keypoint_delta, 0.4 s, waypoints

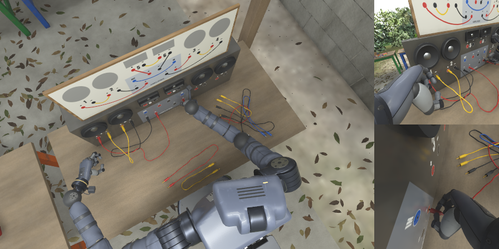R -24 1300 521, -63 73 27, 77 54 33, 0, tips 17 37 105, 18 57 108, 6 45 63, -11 43 56, -22 42 51. L -421 1149 155, 43 81 40, 26 31 -91, 12, tips 17 -28 106, 17 -66 108, 7 -44 74, -10 -40 66, -21 -39 60. Base. Camera 1355, 0 96 29, 100 0 0

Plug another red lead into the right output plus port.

R491496513500499504507504506t505529477i507471475m500499501r500500500l501500501 L500501502498498503500501495t500500500i500500500m500500500r500500500l501500500 B500500500
